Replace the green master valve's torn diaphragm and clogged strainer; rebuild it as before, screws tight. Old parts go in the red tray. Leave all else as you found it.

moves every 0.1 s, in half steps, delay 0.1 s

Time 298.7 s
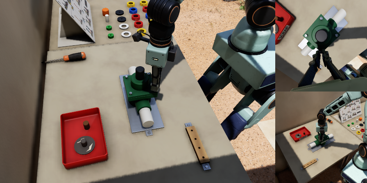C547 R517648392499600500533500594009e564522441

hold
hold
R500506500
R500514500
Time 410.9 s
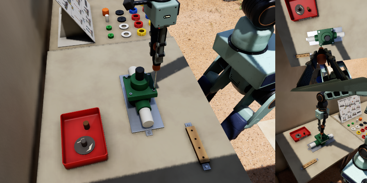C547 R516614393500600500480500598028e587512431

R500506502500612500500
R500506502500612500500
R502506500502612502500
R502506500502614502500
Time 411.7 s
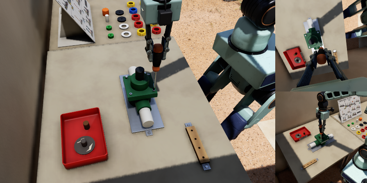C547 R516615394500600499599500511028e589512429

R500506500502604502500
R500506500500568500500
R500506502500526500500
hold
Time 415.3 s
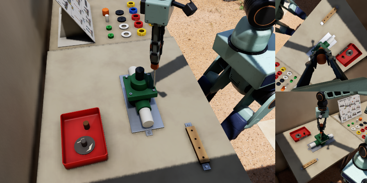C547 R516613393500600500469500405028e587512434

R500500502
R500504502
R500510502
R500514500500506500500
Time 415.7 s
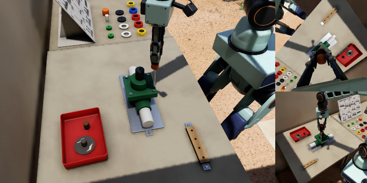C547 R516614393500600501469501405028e587512434

R500510500500544500500
R500508502500588500500
R500508502500608500500
R500506500502612500500
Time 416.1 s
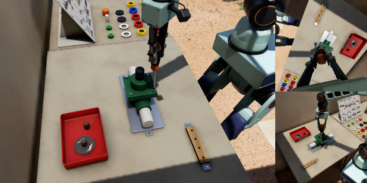C547 R516615393500600500432500427028e586512434

R500506500502612500500
R498506502500612500500
R498506502500612500500
R500506500500614500500
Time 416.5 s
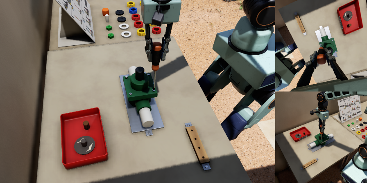C547 R516615394500600500400500500028e587512433

R500506500502614500500
R500506502500612500500
R500506502500614500500
R500506502502612502500
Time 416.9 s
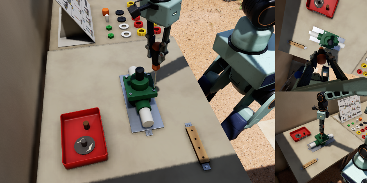C547 R516615394500600499433501574028e587512432

R500506500502614502500
R500506502502612502500
R500506502502612500500
R500506502502612502500
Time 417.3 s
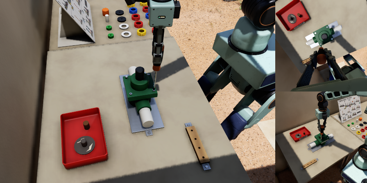C547 R516615394500600500510500599028e588512431

R502506502502614502500
R502506502502614502500
R502506502502612500500
R500506502502612500500
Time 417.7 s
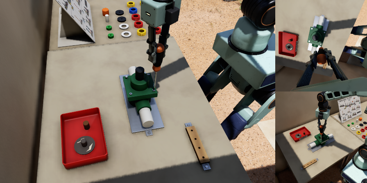C547 R516615394500600500574501567028e589512430

R502506500502614500500
R502506500502612500500
R502506500502612500500
R500508500502604500500
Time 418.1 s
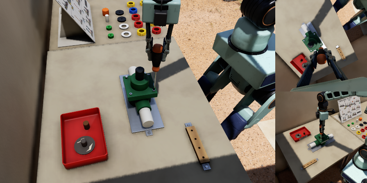C547 R516615394500600500598500479028e589512429

R500506500502566500500
hold
hold
hold
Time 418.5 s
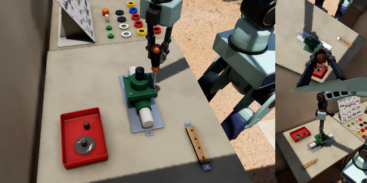C547 R516615393500600500582500443028e589512429

R502498502
R502490502502494500500
R502488504502454500500
R500494502500412500500
R498498500500392500500
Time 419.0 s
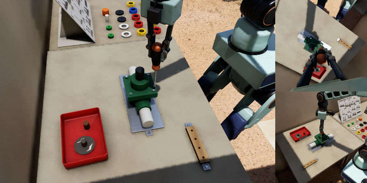C547 R517614394500600501585500448028e590512429

R498498500500390498500
R498498500500388498500
R498500500498388498500
R498500500498390500500e495500511
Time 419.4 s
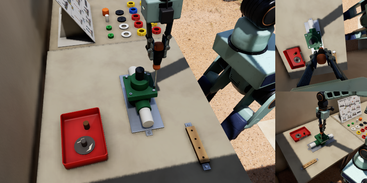C547 R516613394500600501594500535028e590512429

R498500500500388500500
R496500500500388500500
R498500498500390498500
R498500498500390498500
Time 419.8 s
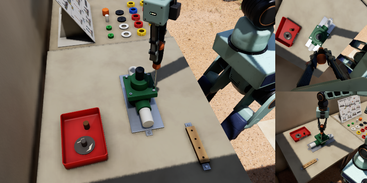C547 R516613394500600500537500593028e589512431

R500500498500390500500
R500500498498390500500
R500498500500388500500
R500500498500388498500
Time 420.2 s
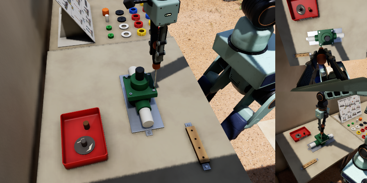C547 R516613394500600500457500590028e588512431

R500500498500390498500
R500500498500388500500
R502498498500388500500
R502500500500388500500
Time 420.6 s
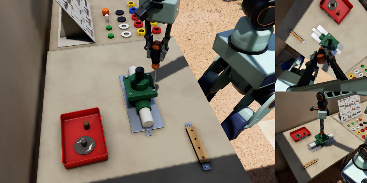C547 R515613393500600500404500528028e587512432

R502500500500388500500
R502500500500388500500
R502498500500388500500
R502500500500390498500
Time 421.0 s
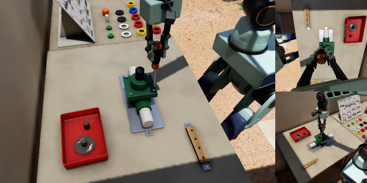C547 R516613393500600501410500457028e587512433

R502500500500396498500
R502500500498434500500
R500498500498476500500
R500498500500496500500
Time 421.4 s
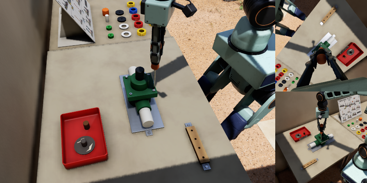C547 R516613393500600500468500405028e587512433

hold
R500502500
R500508500
R500516498500508500500
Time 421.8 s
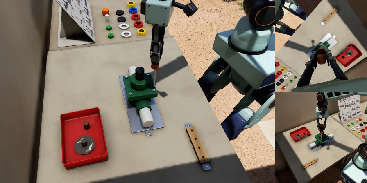C547 R516613393500600500469500405028e587512433

R498514498500544500500
R498508500502582500500
R498508500502602500500
R498506500500604500500
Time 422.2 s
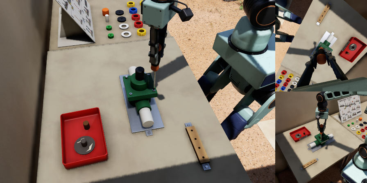C547 R516615393500600500449500414028e586512433

R500506502500606500500
R498506502500606500500
R498506502502604500500
R498506502502604500500
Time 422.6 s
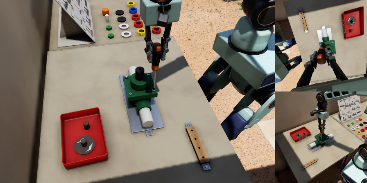C547 R516615393500600500404500474028e587512432

R500506502500606500500
R500506502500606502500
R500506502502604500500
R498506502500598500500
